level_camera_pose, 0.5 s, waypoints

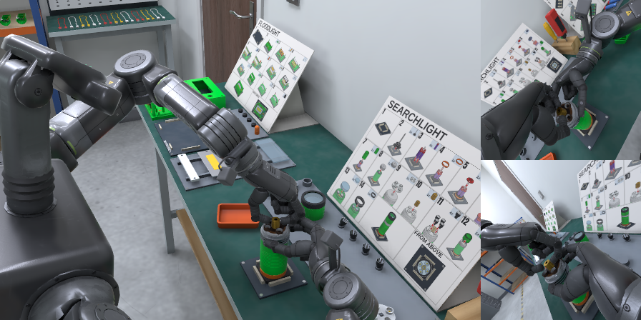R 74 619 707, -80 25 54, 55 -2 83, 49, tips 19 15 124, 28 79 125, 5 80 125, -10 43 56, -22 42 51. L 68 595 715, 0 100 1, -100 0 9, 10, tips 18 -29 106, 18 -65 108, 6 -44 74, -10 -40 64, -21 -39 59. Base. Camera 1533, 0 53 85, 100 0 0
R519655427420525554555498583049t500500500i500500500m500500500r500500500l500500500 L517649429500600501400500509010t500500500i500500500m500500500r500500500l500500500 B500500500

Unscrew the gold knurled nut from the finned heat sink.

R518657427420526553555500583034t501548481i493471492m501475492r500499500 L518649429500600501447499585010t500501499r500500502
